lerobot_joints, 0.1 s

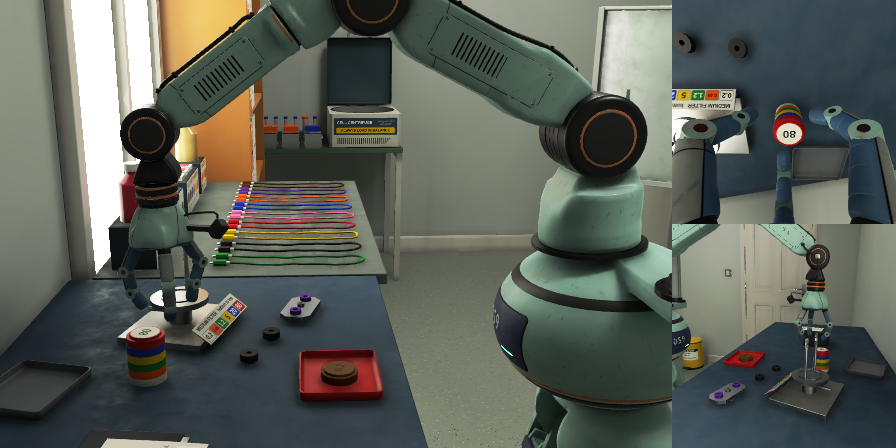R joints -2 50 72 0 55 -42, 611 16 125, -3 0 -100, 72 70 -2, 66, tips 0 -41 146, 35 20 146, -35 20 146. Torso joints 319. Base. Camera 416 1029 516, -5 -96 -26, -100 5 0
{"j1.pos": -1.6, "j2.pos": 50.4, "j3.pos": 72.4, "j4.pos": -0.4, "j5.pos": 54.7, "j6.pos": -42.3, "grip.pos": 46, "thumb_x.pos": 0.0, "thumb_y.pos": -41.1, "thumb_z.pos": 146.4, "index_x.pos": 35.2, "index_y.pos": 20.3, "index_z.pos": 146.2, "middle_x.pos": -35.4, "middle_y.pos": 20.5, "middle_z.pos": 146.2, "t1.pos": 319.3, "forward.pos": 0.0, "left.pos": 0.0, "turn_left.pos": 0.0}

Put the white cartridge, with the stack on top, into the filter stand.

{"j1.pos": -1.4, "j2.pos": 55.5, "j3.pos": 63.3, "j4.pos": -0.4, "j5.pos": 57.7, "j6.pos": -42.5, "grip.pos": 47, "thumb_x.pos": 0.0, "thumb_y.pos": -41.0, "thumb_z.pos": 146.4, "index_x.pos": 36.0, "index_y.pos": 21.0, "index_z.pos": 146.2, "middle_x.pos": -35.8, "middle_y.pos": 20.5, "middle_z.pos": 146.3, "t1.pos": 319.3, "forward.pos": -0.1, "left.pos": 0.0, "turn_left.pos": 0.0}
